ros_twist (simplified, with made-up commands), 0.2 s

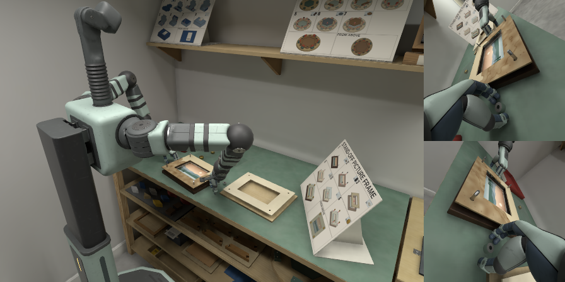R 417 -197 872, 0 0 -100, 59 80 0, 38, tips 12 12 104, 20 64 106, 5 62 105, -8 34 55. L 438 146 872, 1 1 -100, -48 88 0, 29, tips 13 -19 104, 20 -61 105, 5 -60 105, -8 -34 55. Base. Camera -343 -886 1617, 66 61 -43, 68 -74 -1

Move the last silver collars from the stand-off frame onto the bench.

right_twist: {linear: {x: 0.000, y: 0.000, z: 0.000}, angular: {x: 0.00, y: 0.00, z: 0.00}}
right_gripper: {position: 0.023}
right_thumb: {thumb_x: 0.005, thumb_y: 0.049, thumb_z: -0.007}
right_index: {index_x: -0.003, index_y: -0.015, index_z: -0.003}
right_middle: {middle_x: 0.000, middle_y: -0.029, middle_z: -0.004}
right_ring: {ring_x: -0.002, ring_y: -0.002, ring_z: -0.010}
left_twist: {linear: {x: 0.002, y: 0.002, z: 0.003}, angular: {x: 0.00, y: 0.00, z: 0.00}}
left_gripper: {position: 0.029}
left_thumb: {thumb_x: 0.000, thumb_y: 0.000, thumb_z: 0.000}
left_index: {index_x: 0.000, index_y: 0.005, index_z: -0.001}
left_middle: {middle_x: 0.000, middle_y: 0.000, middle_z: 0.000}
left_ring: {ring_x: 0.000, ring_y: 0.000, ring_z: 0.000}
cmd_vel: {linear: {x: 0.000, y: 0.000}, angular: {z: 0.00}}
